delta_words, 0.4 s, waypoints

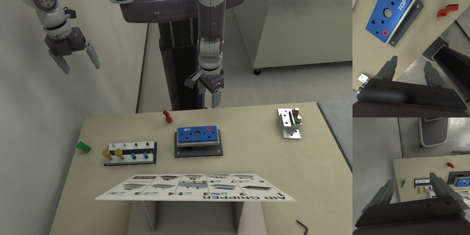R -362 430 542, 0 100 0, 99 0 12, 94. L 60 585 503, 0 100 -1, -50 1 87, 72. Base. Camera 719, -8 81 58, 99 10 0

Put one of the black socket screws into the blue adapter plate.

R right 1 up 2 near 1 ccw 29 L right 101 up 28 away 11 tipaway 0 B500500500
